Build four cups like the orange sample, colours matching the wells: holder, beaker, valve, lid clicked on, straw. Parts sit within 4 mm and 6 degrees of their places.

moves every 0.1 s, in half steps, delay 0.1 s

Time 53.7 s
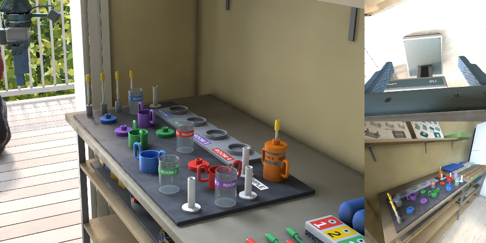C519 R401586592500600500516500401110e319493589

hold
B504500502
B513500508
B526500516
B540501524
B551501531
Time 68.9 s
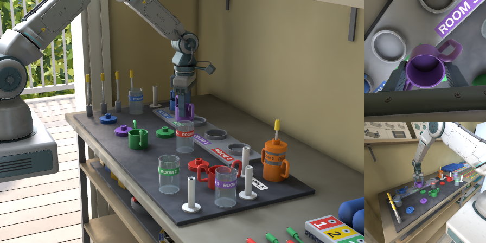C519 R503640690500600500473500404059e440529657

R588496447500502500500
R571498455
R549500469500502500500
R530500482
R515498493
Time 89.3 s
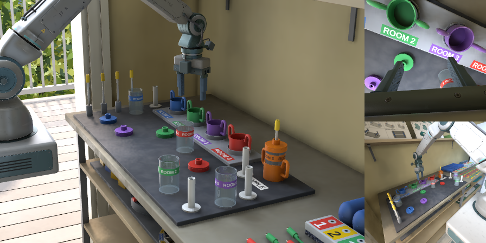C519 R506626683501600500577499436074e443523642

R487506410500538500500
R485508410501536502500
R485510412501534502500
R487510424500530500500
R490510440498524501500
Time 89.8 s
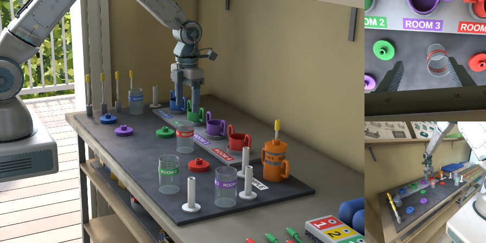C519 R502628661500600500553500415074e438516633

R494506458498516501500
R497506473500510500500
R498502488
hold
hold
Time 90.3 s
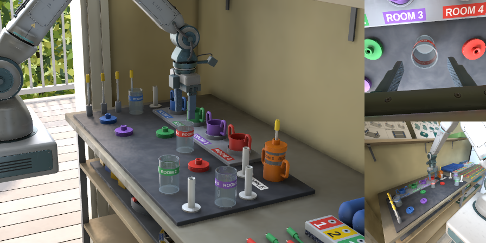C519 R501629653500600500543500410074e437514630

hold
R500512500
R501526502
R503542501
R503548501
R501542502
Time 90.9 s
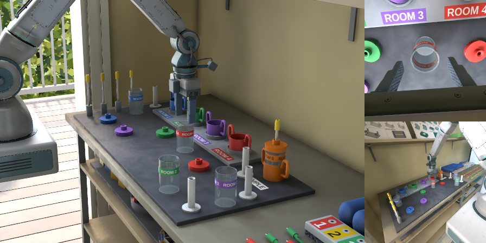C519 R501634653500600500543500410074e439516631

R501528502500500500476
R500514500
R500506500
hold
hold
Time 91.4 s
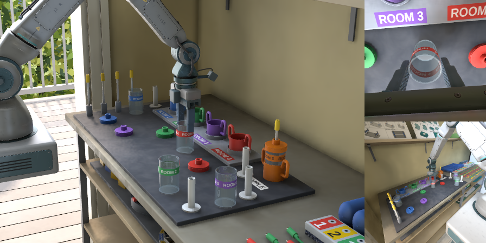C519 R501640653500600500543500410052e442519632

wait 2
R500488500
R504472499
R520446496500494500500
R540428493500486500500
R564420489500478500500
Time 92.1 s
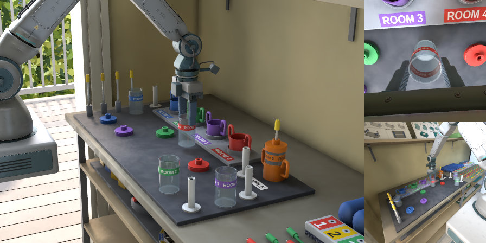C519 R505631652500600500548500412052e440517630

R577422485500472500500
R587430484500468500500
R595438483500468500500
R599452482500466500500
R599468482500466500500
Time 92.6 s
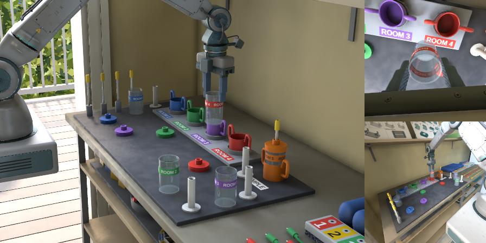C519 R525614649500600500567500426052e446521625

R583498485500472500500
R562524490499478498500
R534534495499488498500
R514526497
R502514499
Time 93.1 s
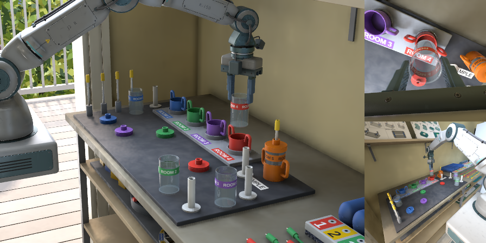C519 R541617646500600500581500441052e458535624

hold
hold
hold
R502512499
R502526499
R502536499
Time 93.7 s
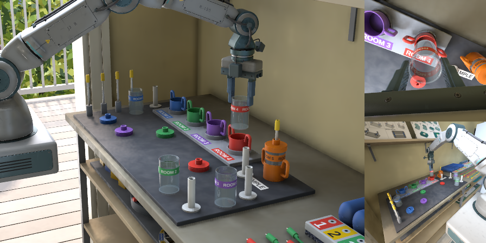C519 R541619646500600500580500441052e459536624

R500536500
R500532500
R500530500
R500538500
R500548500500498500500
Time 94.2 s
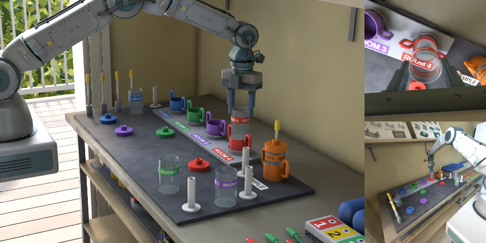C519 R542627646500600500580500440052e461540624

R500544500
R500530500
R500514500
hold
hold
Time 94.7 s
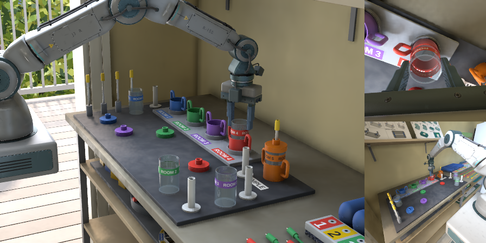C519 R542636646500600500581500441052e463543624

R500502500500500500514
hold
hold
hold
R500492500
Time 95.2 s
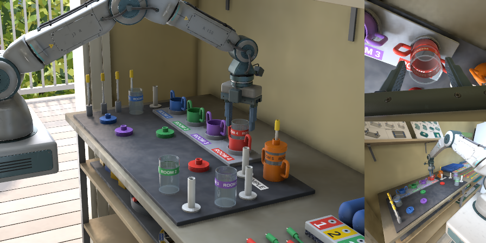C519 R542637646500600500581500441066e463543624

R500478500
R499462496500502500500
R496452489
R493456466500506500503
R486466433500512500500
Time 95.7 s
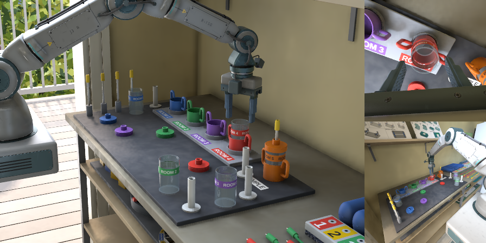C519 R541629644500600500580500440066e461540624

R483480405500516500500
R478490391501518502500
R478498389501520502504
R479500387500520500500
R478502385500520500500
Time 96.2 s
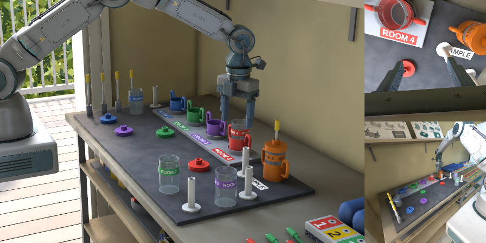C519 R535625616500600500569500427073e455530610

R478504385500520500500
R477508387500520500500
R478508389498520501500
R477508387498520501500
R480510389500520500500
